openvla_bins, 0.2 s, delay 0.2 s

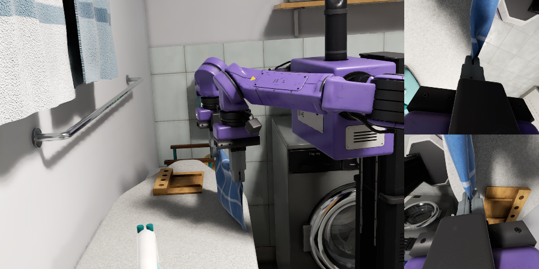R 40 47 1270, 7 97 23, -98 11 -17, 7. L 82 94 1058, 6 97 23, 98 -11 17, 2. Base. Camera 612, -7 -97 -23

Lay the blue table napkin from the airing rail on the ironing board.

116 138 128 130 129 123 16 116 138 128 129 130 119 13 128 128 128
